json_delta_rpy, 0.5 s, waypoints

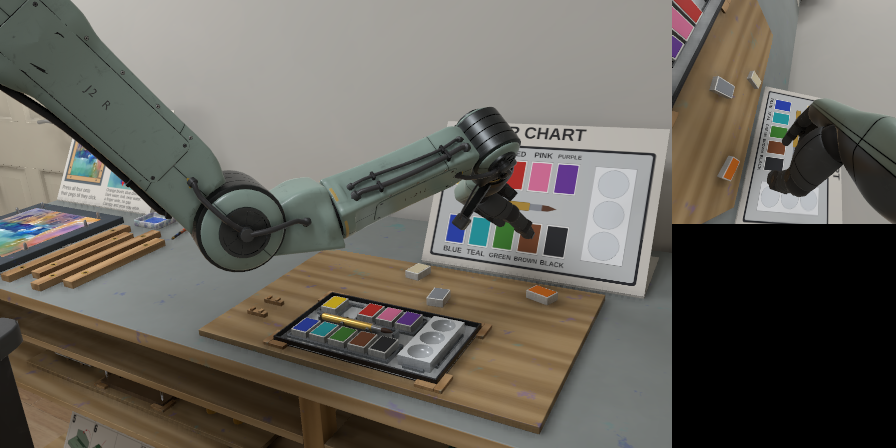R 588 -513 976, 40 -55 -73, 80 60 -1, 31, tips 19 22 148, 20 90 150, 8 52 89, -13 48 79. Camera -428 -471 1348, 91 23 -33, 21 -97 -8

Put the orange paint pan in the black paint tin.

{"arm": {"position": {"x": 15.6, "y": -51.0, "z": 25.2}, "rotation": {"roll": -3.0, "pitch": -2.3, "yaw": 12.4}, "thumb": {"thumb_x": 0.1, "thumb_y": -0.1, "thumb_z": 0.0}, "index": {"index_x": -0.1, "index_y": -0.2, "index_z": 0.0}, "middle": {"middle_x": -0.1, "middle_y": 0.3, "middle_z": -0.4}, "ring": {"ring_x": 0.0, "ring_y": -0.1, "ring_z": -0.7}}}
